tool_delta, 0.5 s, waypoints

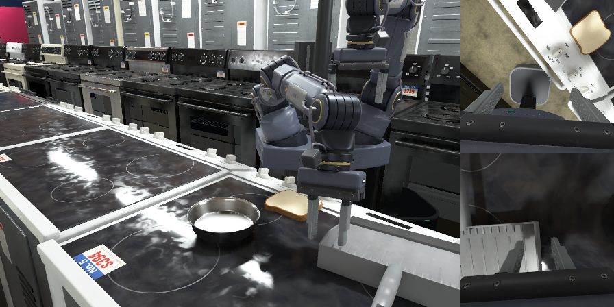R 173 350 551, -6 96 -27, -83 10 55, 44. L 310 157 865, 0 100 0, -100 0 -4, 110. Camera 394, 0 33 94, 100 1 0

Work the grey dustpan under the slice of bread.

R501500519500500500500 L500500500500500500500
